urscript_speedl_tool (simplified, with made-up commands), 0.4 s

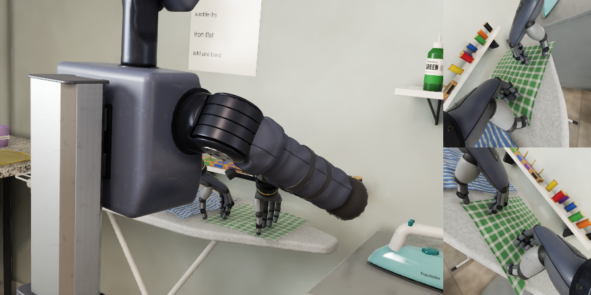R 143 506 1449, 0 100 0, 14 0 99, 44, tips 15 17 125, 21 76 125, 4 76 125, -12 77 122, -28 79 109. L 13 505 1524, 0 100 0, -96 0 -27, 44, tips 15 -17 124, 21 -76 125, 4 -77 125, -12 -77 122, -27 -79 109. Base. Camera 1403, 1 19 98, 100 -7 0

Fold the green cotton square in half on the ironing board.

right: speedl(in_tool([0.000, 0.000, 0.007, 0.00, 0.00, 0.00]), a=5)
right: rq_move(142)
right: set_thumb([-0.001, 0.006, 0.000])
right: set_index([0.000, -0.003, 0.000])
right: set_middle([0.000, 0.003, 0.000])
right: set_ring([0.000, -0.012, 0.000])
right: set_little([0.002, -0.014, 0.000])
left: speedl(in_tool([-0.001, -0.001, 0.009, 0.00, 0.00, 0.00]), a=5)
left: rq_move(139)
left: set_thumb([0.000, -0.004, 0.000])
left: set_index([0.000, 0.000, 0.000])
left: set_middle([0.000, 0.000, 0.000])
left: set_ring([0.000, 0.010, 0.000])
left: set_little([0.000, 0.010, 0.000])
set_base([0.000, 0.000, 0.000])
